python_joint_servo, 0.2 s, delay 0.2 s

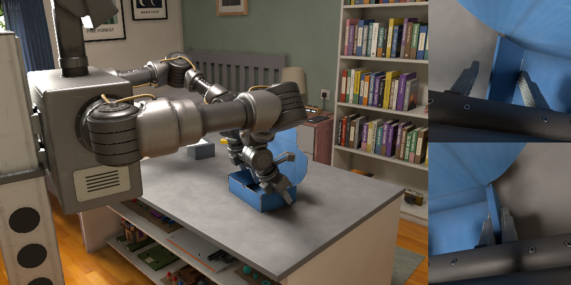R joints 93 7 -121 89 -55 -30 -8, 634 -80 633, 55 0 -83, -1 -100 0, 8. L joints 97 10 -120 88 -57 -13 -12, 617 101 654, 36 0 -93, -1 -100 0, 65. Torso joints 513. Base. Camera -112 -973 1209, 45 83 -31, 87 -49 -3
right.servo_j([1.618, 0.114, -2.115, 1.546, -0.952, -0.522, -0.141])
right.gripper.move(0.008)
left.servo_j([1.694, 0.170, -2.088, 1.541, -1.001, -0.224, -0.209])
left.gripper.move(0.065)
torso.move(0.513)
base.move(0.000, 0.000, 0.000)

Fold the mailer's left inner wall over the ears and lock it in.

right.servo_j([1.609, 0.111, -2.126, 1.552, -0.942, -0.557, -0.138])
right.gripper.move(0.000)
left.servo_j([1.659, 0.191, -2.115, 1.525, -0.947, -0.296, -0.251])
base.move(0.000, 0.000, 0.001)
